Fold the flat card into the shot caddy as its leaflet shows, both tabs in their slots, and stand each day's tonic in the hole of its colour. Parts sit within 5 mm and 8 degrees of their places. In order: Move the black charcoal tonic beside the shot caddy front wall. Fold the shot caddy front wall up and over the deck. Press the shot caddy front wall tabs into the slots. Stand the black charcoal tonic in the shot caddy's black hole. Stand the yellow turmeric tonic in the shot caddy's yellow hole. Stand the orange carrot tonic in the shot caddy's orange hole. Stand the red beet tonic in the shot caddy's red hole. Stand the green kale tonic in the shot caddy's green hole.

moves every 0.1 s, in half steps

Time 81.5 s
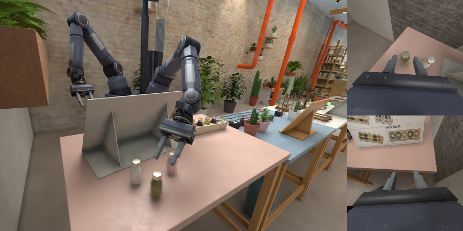C519 R390570462552564444427500432046e354461528 L496574351464563431411500546046e515488455

L478534461
L479532465
L485526472
L489514486
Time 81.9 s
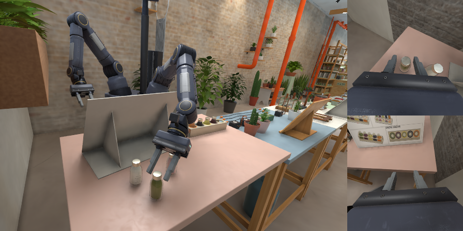C519 R390570462552564444427500432046e354461528 L492581344464563432411500546046e511497449

hold
hold
L500496502
hold
L498498502500500500470
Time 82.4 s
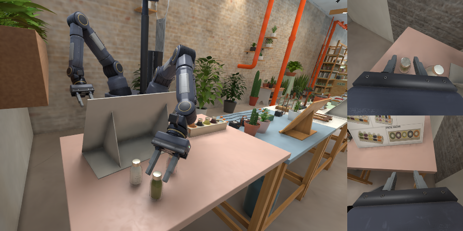C519 R390570462552564444427500432046e354461528 L492581344464563431411500546046e510498448

hold
hold
hold
hold
hold
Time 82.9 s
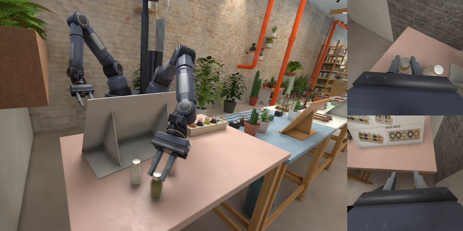C519 R390570462552564444427500432046e354461528 L492581344464563431411500546027e510498448

hold
hold
L500492502
L500466502
L500436502
